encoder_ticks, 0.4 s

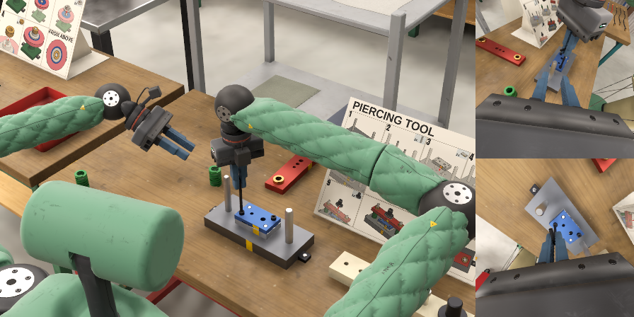R joints 97 15 -84 102 -82 97 36, 659 154 149, -1 -1 -100, 79 -62 0, 5. L joints 85 78 -76 119 -45 52 -49, 659 299 191, 18 -85 -50, -98 -21 0, 26. Torso joints 543. Camera -406 -551 1149, 67 45 -59, 52 -85 -4
3152,2215,1096,3210,1117,3148,2463,5,3016,2940,1179,3403,1532,2643,1485,26,543

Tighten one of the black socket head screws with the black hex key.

3150,2217,1093,3210,1114,3143,2554,0,3015,2939,1179,3402,1533,2644,1485,26,543
